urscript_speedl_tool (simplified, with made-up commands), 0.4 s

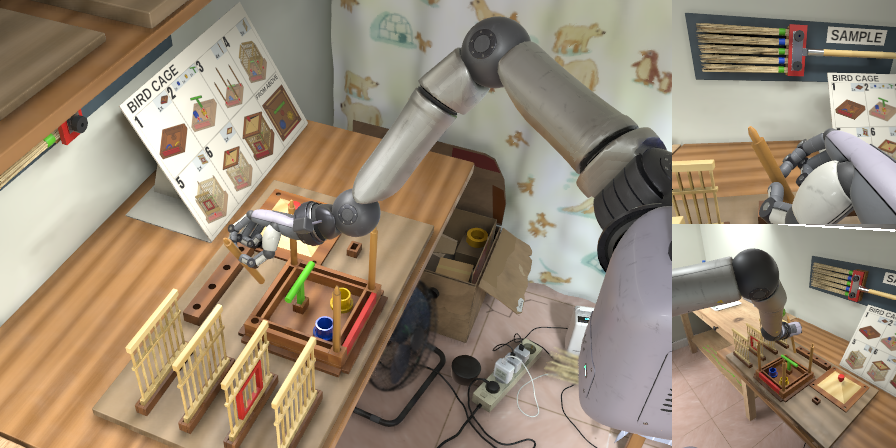R -148 840 855, -65 65 -40, -61 -14 78, 3, tips 15 27 90, 16 47 92, 5 38 54, -9 36 48. Base. Camera 1019, 0 67 74, 100 0 0

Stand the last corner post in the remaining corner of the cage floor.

speedl(in_tool([0.010, -0.027, -0.017, -0.17, 0.55, 0.34]), a=5)
rq_move(255)
set_thumb([0.000, 0.000, 0.000])
set_index([0.000, 0.000, 0.000])
set_middle([0.000, 0.000, 0.000])
set_ring([0.000, 0.000, 0.000])
set_base([0.000, 0.000, 0.000])
